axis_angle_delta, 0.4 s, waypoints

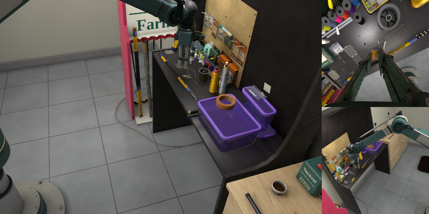R 635 906 71, 0 0 -100, 25 -97 0, 24. Camera 1118 -325 889, -34 67 -66, 89 46 1

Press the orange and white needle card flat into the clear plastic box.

position: -3.2 3.5 -0.7; rotation: 0.00 0.00 1.00 21.2; gripper: 2.3
